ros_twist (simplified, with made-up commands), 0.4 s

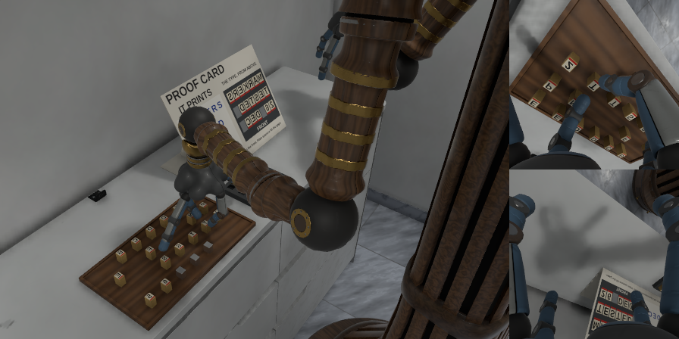R 569 -350 1122, 0 0 -100, 0 100 0, 195, tips 0 -110 179, 109 0 179, 0 109 179, -109 0 179. L 452 319 954, 0 0 -100, -98 -21 0, 25, tips 0 23 179, 146 0 157, 0 -22 179, -146 0 157. Camera -300 833 1826, 58 -53 -62, -67 -74 1

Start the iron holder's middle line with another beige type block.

right_twist: {linear: {x: 0.000, y: 0.000, z: 0.000}, angular: {x: 0.00, y: 0.00, z: 0.00}}
right_gripper: {position: 0.195}
right_thumb: {thumb_x: 0.000, thumb_y: 0.000, thumb_z: 0.000}
right_index: {index_x: 0.000, index_y: 0.000, index_z: 0.000}
right_middle: {middle_x: 0.000, middle_y: 0.000, middle_z: 0.000}
right_ring: {ring_x: 0.000, ring_y: 0.000, ring_z: 0.000}
left_twist: {linear: {x: -0.002, y: -0.002, z: -0.007}, angular: {x: 0.00, y: 0.00, z: 0.00}}
left_gripper: {position: 0.025}
left_thumb: {thumb_x: 0.000, thumb_y: 0.000, thumb_z: 0.000}
left_index: {index_x: 0.000, index_y: 0.000, index_z: 0.000}
left_middle: {middle_x: 0.000, middle_y: 0.000, middle_z: 0.000}
left_ring: {ring_x: 0.000, ring_y: 0.000, ring_z: 0.000}
